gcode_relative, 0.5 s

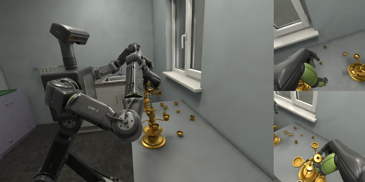R 445 -44 362, -8 40 -91, 98 20 0, 15, tips 19 26 124, 15 67 125, 7 45 62, -10 43 56, -22 42 51. L 476 260 413, -11 -36 -93, -98 -11 16, 41, tips 15 -8 124, 15 -85 126, 6 -44 74, -10 -40 66, -22 -39 59. Base. Camera 321 -762 572, 6 96 -28, 99 -9 -8

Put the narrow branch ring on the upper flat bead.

T1 G91 G1 X4.5 Y22.1 Z-10.0 A-0.6 B-2.6 C6.9 S0.0
T2 G91 G1 X0.0 Y0.0 Z0.0 A0.0 B0.0 C0.0 S41.3
